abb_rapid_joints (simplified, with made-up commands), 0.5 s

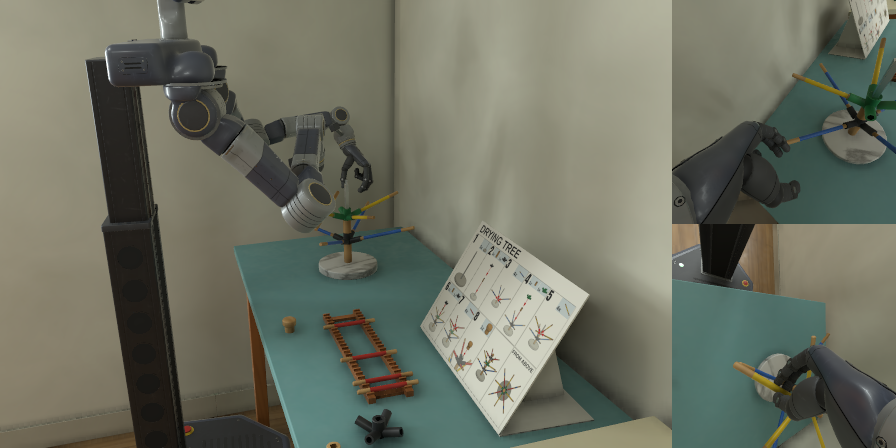R joints 8 48 -70 101 48 -92 -67, 381 59 238, 56 -8 -83, -60 64 -47, 6, tips 15 36 124, 24 56 125, 6 56 125, -10 43 56, -22 42 51. L joints 56 58 -53 51 73 -86 -39, 523 396 203, -31 -19 -93, -86 48 19, 43, tips 15 -18 125, 24 -76 125, 6 -76 125, -10 -40 66, -21 -39 60. Torso joints 690. Base. Camera 158 -1484 718, 15 94 -32, 99 -17 -3
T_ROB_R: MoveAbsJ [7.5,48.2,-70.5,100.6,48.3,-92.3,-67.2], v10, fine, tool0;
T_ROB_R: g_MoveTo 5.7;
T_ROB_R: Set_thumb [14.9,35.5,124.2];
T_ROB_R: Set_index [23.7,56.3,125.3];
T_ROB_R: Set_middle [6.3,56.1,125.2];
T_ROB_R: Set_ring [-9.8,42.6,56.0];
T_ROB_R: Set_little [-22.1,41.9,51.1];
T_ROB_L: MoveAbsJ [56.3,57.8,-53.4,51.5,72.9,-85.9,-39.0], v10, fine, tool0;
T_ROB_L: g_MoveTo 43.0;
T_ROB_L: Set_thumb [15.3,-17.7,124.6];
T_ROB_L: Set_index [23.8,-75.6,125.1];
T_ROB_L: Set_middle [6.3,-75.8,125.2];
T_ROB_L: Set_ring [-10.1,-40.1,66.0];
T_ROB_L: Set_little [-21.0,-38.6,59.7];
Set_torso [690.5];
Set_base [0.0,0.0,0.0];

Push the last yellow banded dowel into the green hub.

T_ROB_R: MoveAbsJ [-13.8,60.9,-70.3,86.5,47.1,-86.9,-73.5], v300, fine, tool0;
T_ROB_R: g_MoveTo 0.0;
T_ROB_R: Set_thumb [15.3,45.5,121.2];
T_ROB_R: Set_index [22.8,51.8,123.7];
T_ROB_R: Set_middle [5.8,52.1,123.4];
T_ROB_R: Set_ring [-10.0,42.0,56.5];
T_ROB_R: Set_little [-21.8,41.9,51.1];
T_ROB_L: MoveAbsJ [56.4,57.8,-53.3,51.7,73.0,-86.0,-38.8], v10, fine, tool0;
T_ROB_L: g_MoveTo 42.8;
T_ROB_L: Set_thumb [15.3,-17.8,124.6];
T_ROB_L: Set_index [23.7,-75.7,125.1];
T_ROB_L: Set_middle [6.3,-75.9,125.1];
T_ROB_L: Set_ring [-10.1,-40.1,66.2];
T_ROB_L: Set_little [-21.4,-38.7,59.0];
Set_base [0.1,0.0,0.0];
